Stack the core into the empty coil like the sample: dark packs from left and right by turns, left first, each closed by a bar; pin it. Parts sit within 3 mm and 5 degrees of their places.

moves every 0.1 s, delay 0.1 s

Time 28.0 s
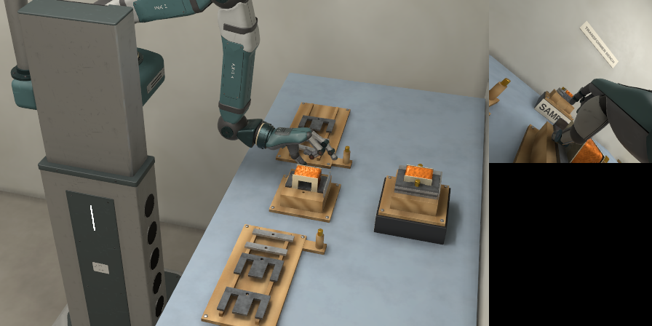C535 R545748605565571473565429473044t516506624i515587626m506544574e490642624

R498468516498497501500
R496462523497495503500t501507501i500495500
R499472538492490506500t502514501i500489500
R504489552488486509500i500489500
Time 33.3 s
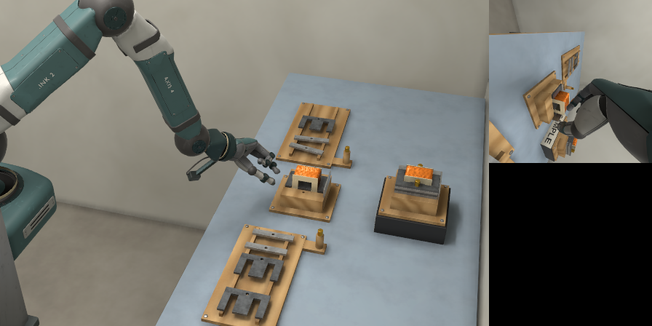C535 R513741578574563477530500596016t515525624i515568625m506543574e434625545

B459500499
B465500499
B471500500
B478500500
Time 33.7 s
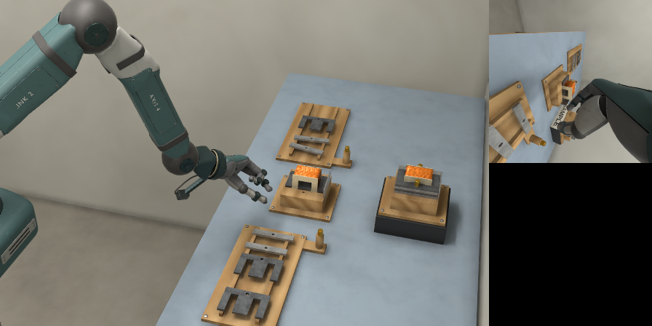C535 R509741564574563477530500595016t515525624i515568625m506543574e431625533

B485500500
B493500500
hold
hold
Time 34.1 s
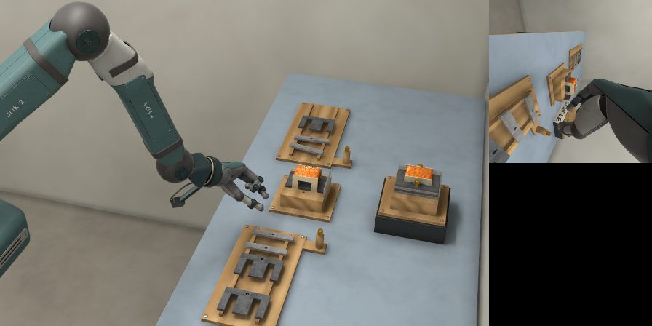C535 R507741559574563477530500595016t515525624i515568625m506543574e429625526

hold
hold
R500512499
R501524499500500499500
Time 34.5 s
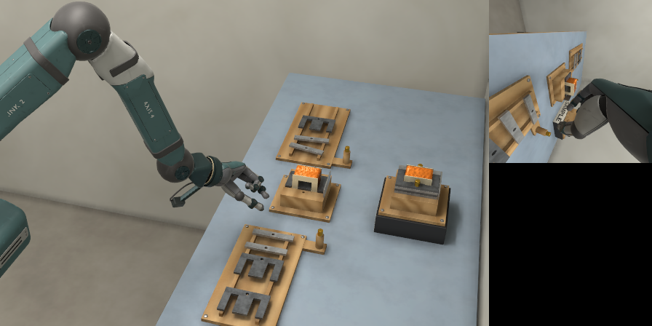C535 R507741559574563477530500595016t515525624i515568625m506543574e429625526

R502527499
R502522499
R500515499
R500509500
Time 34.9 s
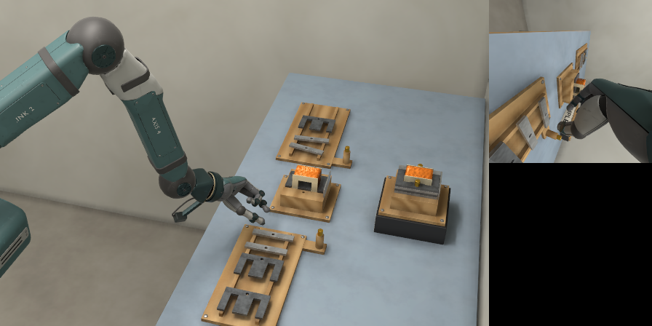C535 R508752559575562477530500595016t515525624i515568625m506543574e433633528

R500505500
R500503500
R500501500
hold
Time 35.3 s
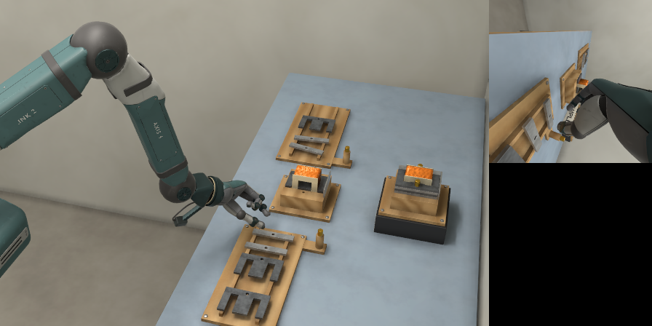C535 R508754559575562477530500595016t515525624i515568625m506543574e434635529

hold
R501509499500500499500
R502518499
R502521500
R502518500
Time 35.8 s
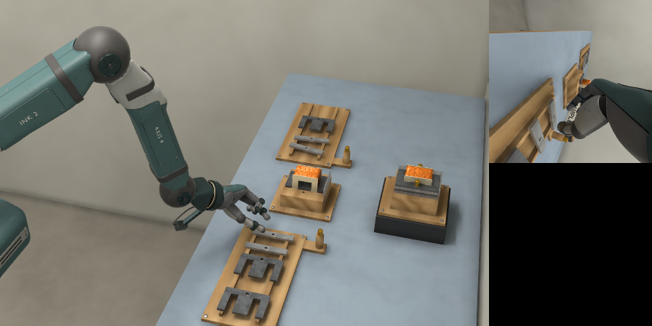C535 R508757558575562476530500595016t515525624i515568625m506543574e436639530

R501515500
R500512500
R500506500
hold
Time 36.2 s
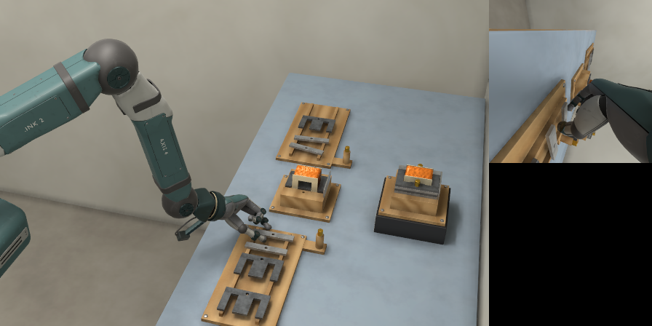C535 R509764558575562476530500595016t515525624i515568625m506543574e438644531

hold
Rt500505500i500497500
hold
Ri500496500
Rt500504500i500496500
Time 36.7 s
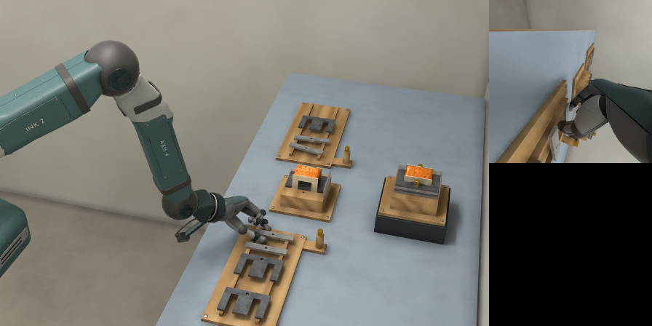C535 R509764558575562476530500595012t515528624i515566625m506543574e439645531

Rt500503500i500496500
Rt500503500i500496500
Rt500503500i500496500
Rt500504500i500496500
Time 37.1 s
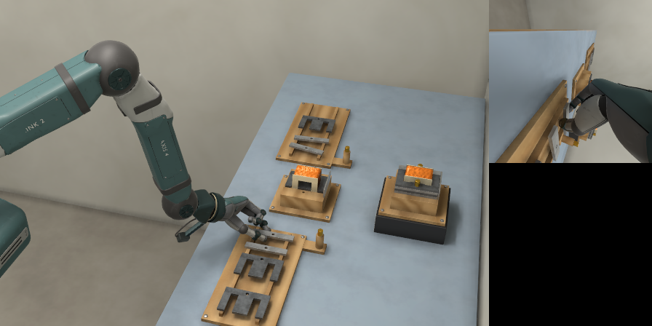C535 R509764558575562476530500595005t515532624i516562625m506543574e439645531

Rt500503499i500497499
Rt501512496i502488496m500500498
Rt502521492i504479491m500500497
Rt502524490i504476489
